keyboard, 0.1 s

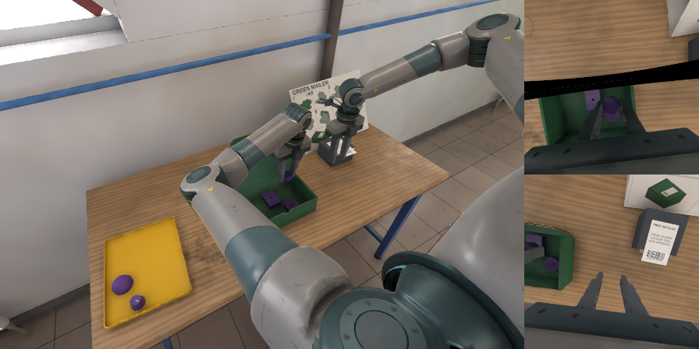R 267 618 720, 0 100 0, 88 0 47, 40. L 70 642 654, -7 99 10, 87 1 49, 39. Base. Camera 762, -2 70 72, 100 3 0

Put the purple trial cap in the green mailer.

L> x10
